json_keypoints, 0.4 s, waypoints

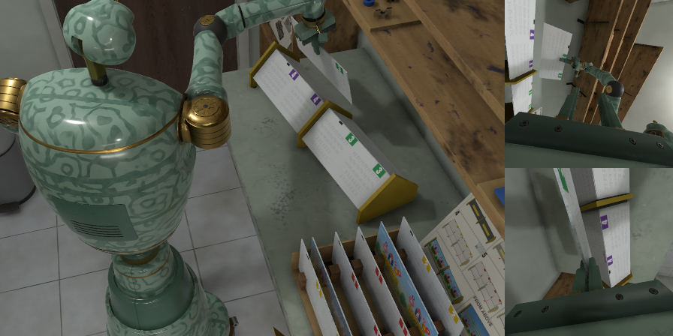R 532 -468 295, 22 -15 -96, -57 78 -25, 2. L 381 -49 152, 29 -71 64, -23 60 77, 36. Base. Camera -908 -519 1357, 66 12 -74, 16 -99 -2
{"right": {"points": [506.2, -450.1, 410.8, 538.4, -477.1, 297.9, 525.7, -459.7, 292.3]}, "left": {"points": [346.2, 36.0, 74.7, 374.8, -32.6, 173.1, 387.7, -66.0, 130.1]}, "base": [0.0, 0.0, 0.000]}

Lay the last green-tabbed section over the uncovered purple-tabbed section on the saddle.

{"right": {"points": [565.4, -411.2, 399.3, 596.7, -436.1, 285.8, 585.2, -420.5, 280.9]}, "left": {"points": [346.1, 36.1, 74.8, 374.6, -32.4, 173.2, 387.6, -65.9, 130.2]}, "base": [0.1, 0.0, 0.000]}
